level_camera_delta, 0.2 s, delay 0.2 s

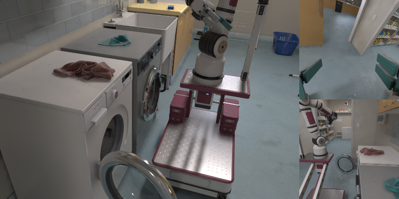R 278 221 915, 56 42 -71, -66 -29 -69, 120. Camera 1435, 2 51 86, 100 -4 0

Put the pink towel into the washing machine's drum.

R419545531518527490500
